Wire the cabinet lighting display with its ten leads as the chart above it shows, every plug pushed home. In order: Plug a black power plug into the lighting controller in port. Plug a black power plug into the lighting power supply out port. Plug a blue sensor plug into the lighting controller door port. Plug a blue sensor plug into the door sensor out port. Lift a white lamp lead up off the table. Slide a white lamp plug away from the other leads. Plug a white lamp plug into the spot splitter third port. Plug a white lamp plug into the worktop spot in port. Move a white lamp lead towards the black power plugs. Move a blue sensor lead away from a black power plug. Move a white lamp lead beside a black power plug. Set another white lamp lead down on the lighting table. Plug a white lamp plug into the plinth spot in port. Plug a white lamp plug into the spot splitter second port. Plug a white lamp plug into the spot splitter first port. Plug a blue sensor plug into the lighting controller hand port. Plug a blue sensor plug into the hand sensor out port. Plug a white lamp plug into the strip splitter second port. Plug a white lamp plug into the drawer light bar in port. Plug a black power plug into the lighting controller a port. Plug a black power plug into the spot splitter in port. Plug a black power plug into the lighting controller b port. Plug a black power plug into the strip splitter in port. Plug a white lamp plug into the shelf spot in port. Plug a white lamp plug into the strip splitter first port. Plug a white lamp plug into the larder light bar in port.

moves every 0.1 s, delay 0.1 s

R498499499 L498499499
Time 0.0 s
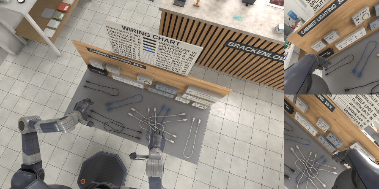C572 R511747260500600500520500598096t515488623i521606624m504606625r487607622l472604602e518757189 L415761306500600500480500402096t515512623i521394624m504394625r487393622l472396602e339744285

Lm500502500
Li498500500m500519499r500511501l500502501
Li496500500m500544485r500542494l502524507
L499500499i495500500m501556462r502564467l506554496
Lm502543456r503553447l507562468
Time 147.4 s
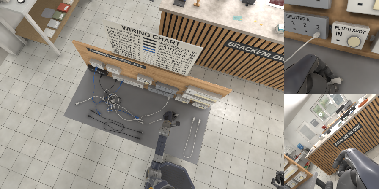C572 R707806210425514564565500576018t517524606i517571608m507543575r490540566l479539559e654818157 L563848317562577516524500403002t516465625i516440626m506456574r490459566l479461560e514821209

Lt502479491i504521490m500500497r500500497
Lt502478491m500500497l501500497
Lt500486495i501513495m500500497r500500497
Lt500491497i497509497m500500497r500500497l501499498
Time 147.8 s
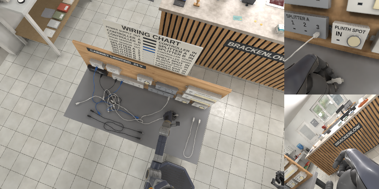C572 R707806210425514564565500576018t517524606i517571608m507543575r490540566l479539559e654818157 L563848317562577516524500403000t516463624i520442625m506456571r490460563l479460557e514821209

Lt501491497m500500497l501500498
Lm500500497r500500497l500500498
Lm500500497l500500498
L499496499t501490497i502512496m500500497r500499497l500500498
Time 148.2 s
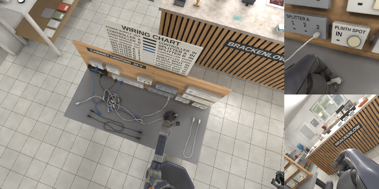C572 R707806210425514564565500576018t517524606i517571608m507543575r490540566l479539559e654818157 L563848317562577516524500403000t516464624i516441626m506456567r490460560l479460554e514821209

L499488499500499500500m500500497r500499497l500499498
L500480499500495500500m500500497l500499498
L500476498500488500500t501489496m500499498r500499498
L503476498500484500500m500499498l500499499
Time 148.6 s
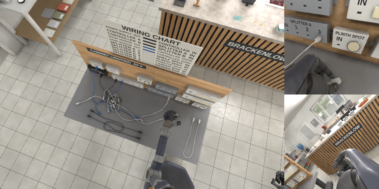C572 R707806210425515564565500576018t517524606i517571608m507543575r490540566l479539559e654818157 L563841317560577521533500406001t516464624i516441625m506456564r490459557l478459552e515821208

L509477497500483500500t501488496i502513496r500499499
L516482497500482500500t502485495i503515494r499498499
L522489498500482500500t502482494i503518493
L526494498500482500500t503480492i504520491e508495520
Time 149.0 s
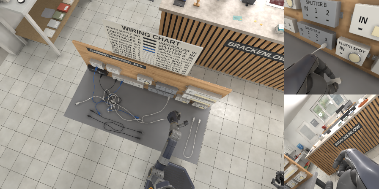C572 R707806210425514564565500576018t517524606i517571608m507543575r490540566l479539559e654818157 L570833316552577536557500418001t516464624i516442625m506455563r490457556l478458551e520821212

L527496497500482500500t502487495i502513495l500500499
L527497497500482499500t502485494i502515494
L527498498500483499500t502487496i499513495
L526498499500483500500t502485495i501515494
